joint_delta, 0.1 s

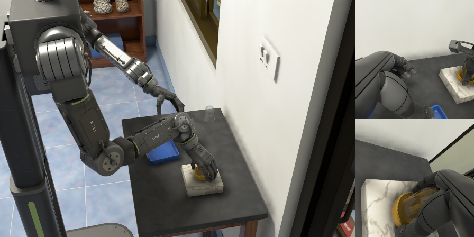R joints 7 4 -32 83 -29 -79 82, 458 -131 52, 1 1 -100, 69 -72 0, 62, tips 13 1 105, 18 76 105, 3 77 105, -11 77 102, -23 77 91. L joints 10 48 -58 112 7 -25 90, 393 72 148, 0 -68 -73, -100 0 0, 62, tips 13 -2 105, 18 -76 105, 3 -77 105, -10 -77 102, -24 -79 90. Torso joints 920. Base. Camera 127 -1109 1088, 19 76 -62, 97 -24 0

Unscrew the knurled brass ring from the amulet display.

R496459534477453477523501t500500500i500500500m500500500r500500500l499500500 L499499500500499499500501t500500500i500500500m500500500r500500500 B500500500
